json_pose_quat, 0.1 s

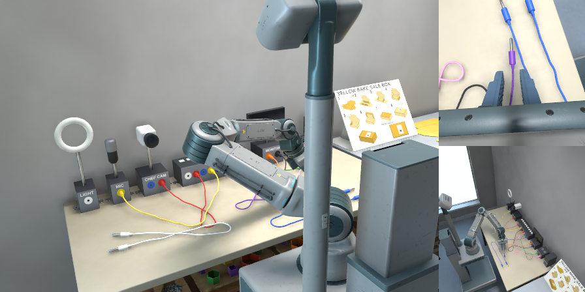R 390 -196 92, -10 -48 -87, -98 21 -1, 23. Base. Camera -633 593 703, 86 -37 -35, -41 -91 -6
{"arm": {"position": [0.390, -0.196, 0.092], "rotation": [0.194, 0.606, -0.754, 0.161], "gripper": 0.023}, "base": [0.000, 0.000, 0.000]}

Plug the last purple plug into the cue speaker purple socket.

{"arm": {"position": [0.388, -0.203, 0.081], "rotation": [0.198, 0.603, -0.756, 0.162]}}
